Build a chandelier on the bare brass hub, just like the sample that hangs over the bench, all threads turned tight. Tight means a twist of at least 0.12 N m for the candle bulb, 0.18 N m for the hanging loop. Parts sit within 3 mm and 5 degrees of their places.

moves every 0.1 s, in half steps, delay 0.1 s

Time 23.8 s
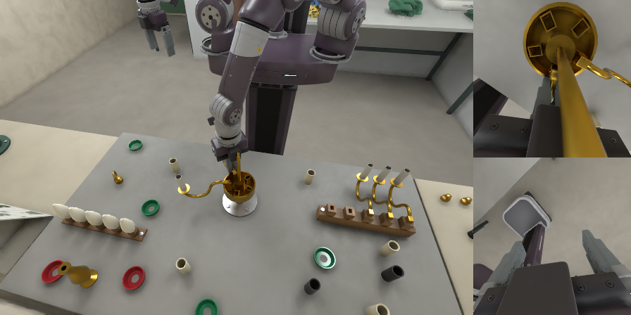C549 R428586457500600500423500563094e474479450 L492636356501600500408501461009e522523383

L502504500500500500521
hold
hold
hold
L502498502
L502486502
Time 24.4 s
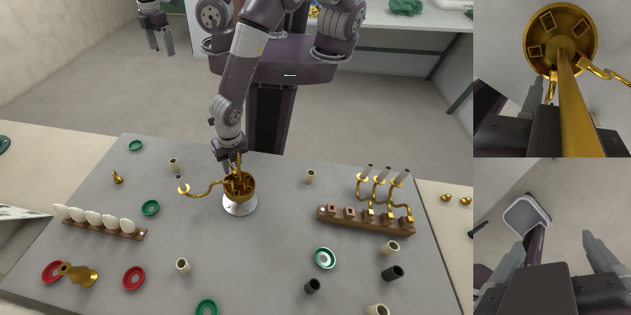C549 R428586457500600500423500563094e474479450 L492636356501600500408501461030e522524383

L504470502
L517446504500502500500
L537430508500506500500
L574432515500510500500
L606448518500514500503
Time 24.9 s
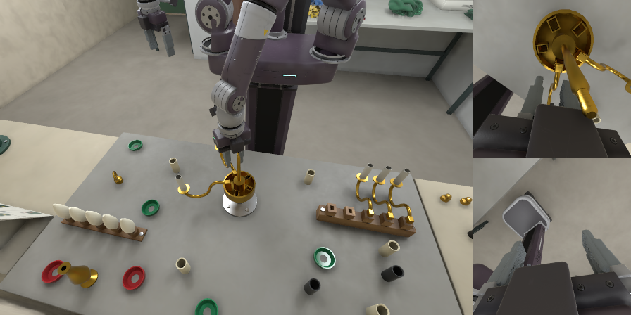C549 R428586457500600500423500563094e474479450 L496625356501600499407500462030e527514385

L628466518500518500500
L636480513500520498500
L637494505502522498500
L636502497502524498500
L633508487500524498500
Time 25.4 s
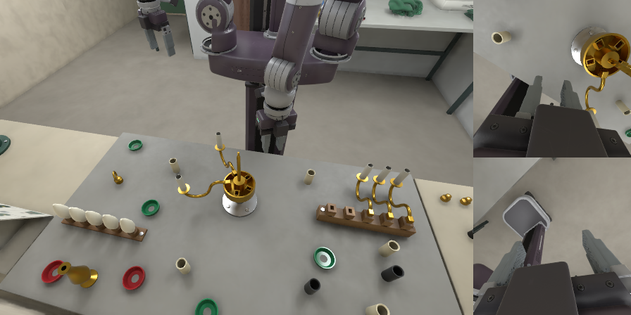C549 R428586458500600500423500563094e474479450 L527617359500600499403499478033e546500387

L632510477498524498500
L631516465500524498500
L628520453500524498500
L621524442498524498500
L616526434498522498500
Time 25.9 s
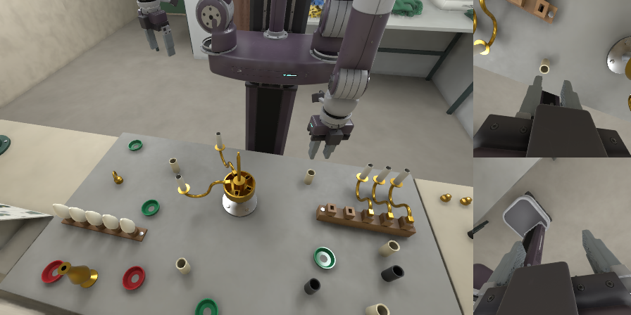C549 R428586458500600500423500563094e474479450 L560619352499600499400499499033e566500379

L611530427498520496500
L607534425498520496500
L595538426498518498500
L580540434498514498500
L556536452
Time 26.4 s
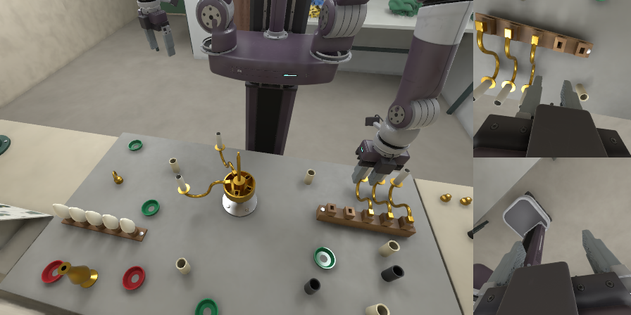C549 R428586457500600500423500563094e474479450 L587627334498600498402499518033e584510369

L531530473498504496500
L513516489
hold
hold
hold
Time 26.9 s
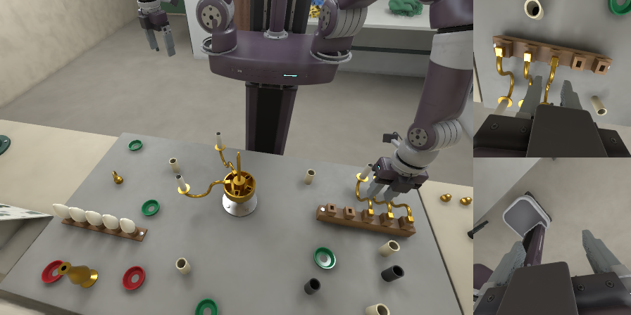C549 R428586457500600500423500563094e474479450 L595632326499600497402500522033e588518364

L500516500
L500532500
L500552502
L500564502
L500558502
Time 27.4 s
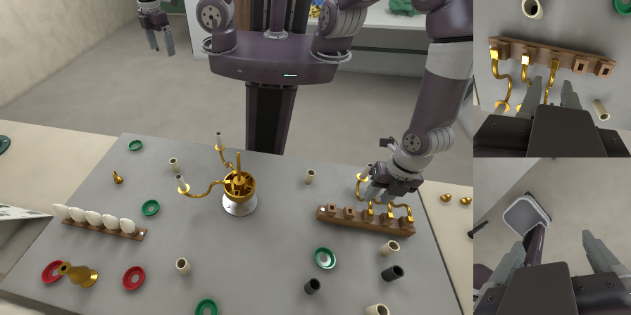C549 R428586457500600500423500563094e474479450 L595638326500600497402500521033e589522362

L500542502
L500522502
hold
hold
hold
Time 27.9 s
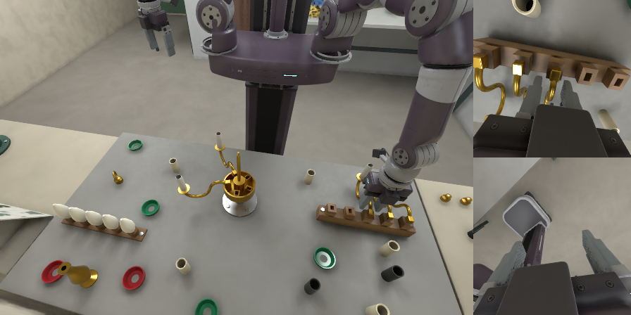C549 R428586457500600500423500563094e474479450 L595647326500600497402500521033e589530359

hold
L500500502500500500467
hold
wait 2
L500500502
L500490502
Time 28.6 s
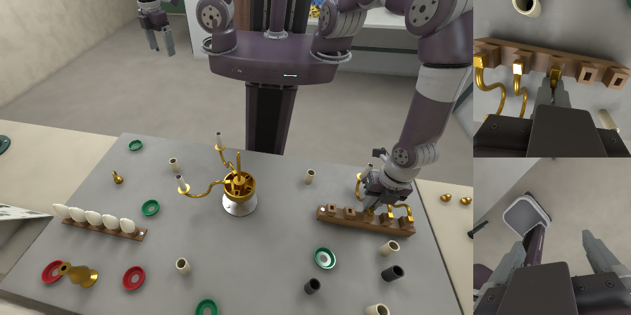C549 R428586457500600500423500563094e474479450 L595647326500600497402500521009e589529360

L500474502
L500450502
L494436505500502500500
L471432511500506500500
L441436516502512500500
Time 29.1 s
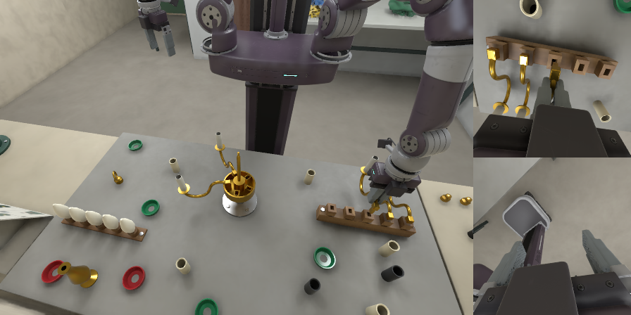C549 R428586457500600500423500563094e474479450 L595636327500600496403501522009e588522362

L410450525502520500500
L389464531502524500500
L379476534504526500500
L379482534504528502500
L379486534502530502500
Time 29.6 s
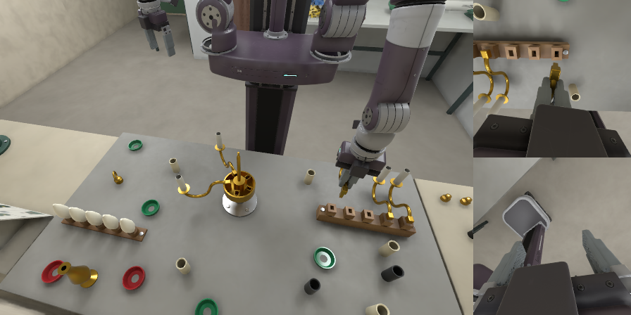C549 R428586457500600500423500563094e474479450 L569625334501600498408502540009e573510369

Re504500500 L377486534502532502500e424480520
L377488534504532500500
L377490534504530502500
L377492532502528502500
L379494534502526502500
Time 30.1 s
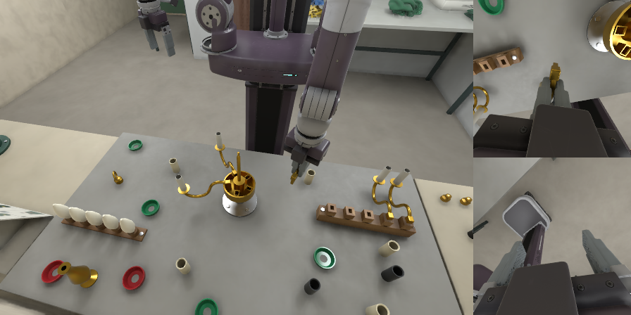C549 R428586457500600500423500563094e474479450 L537622342501600499422501563009e553506374

L390500531502522502500
L406506525502518502500
L435514518500512502500
L465518511500508502500
L486514505
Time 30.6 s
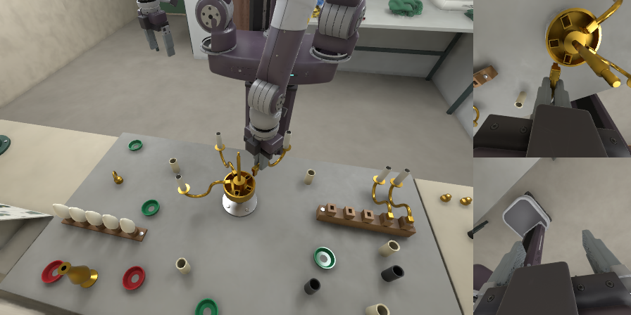C549 R428586457500600500423500563094e474479450 L514623348500600500433501574009e538509379

hold
hold
hold
L495508507
L489518513500500498500
